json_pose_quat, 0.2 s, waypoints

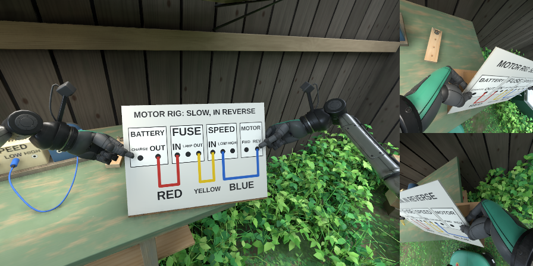R 549 -371 152, -18 88 -44, 86 -8 -50, 0, tips 16 38 124, 17 49 125, 6 43 68, -10 40 60, -21 39 54. L 593 19 151, -34 -84 -43, -86 9 51, 0, tips 15 -38 124, 17 -49 124, 6 -43 66, -10 -40 58, -21 -40 53. Base. Head -18 21. Camera 173 -29 463, 81 -29 -52, -30 -95 6
{"right": {"position": [0.549, -0.371, 0.152], "rotation": [0.490, -0.706, -0.472, -0.199], "gripper": 0.000, "thumb": [0.016, 0.038, 0.124], "index": [0.017, 0.049, 0.125], "middle": [0.006, 0.043, 0.068], "ring": [-0.010, 0.040, 0.060], "little": [-0.021, 0.039, 0.054]}, "left": {"position": [0.593, 0.019, 0.151], "rotation": [0.512, 0.657, -0.532, 0.153], "gripper": 0.000, "thumb": [0.015, -0.038, 0.124], "index": [0.017, -0.049, 0.124], "middle": [0.006, -0.043, 0.066], "ring": [-0.010, -0.040, 0.058], "little": [-0.021, -0.040, 0.053]}, "base": [0.000, 0.000, 0.000], "head": [-0.315, 0.366]}

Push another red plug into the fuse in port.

{"right": {"position": [0.547, -0.366, 0.177], "rotation": [0.492, -0.703, -0.472, -0.202], "thumb": [0.020, 0.069, 0.108], "index": [0.024, 0.018, 0.106], "middle": [0.006, 0.043, 0.065], "ring": [-0.010, 0.041, 0.057], "little": [-0.021, 0.040, 0.052]}, "left": {"position": [0.591, 0.023, 0.177], "rotation": [0.512, 0.656, -0.533, 0.154], "thumb": [0.019, -0.069, 0.108], "index": [0.023, -0.021, 0.107], "middle": [0.006, -0.043, 0.065], "ring": [-0.010, -0.041, 0.057], "little": [-0.021, -0.041, 0.052]}, "base": [0.000, 0.000, -0.001], "head": [-0.312, 0.365]}
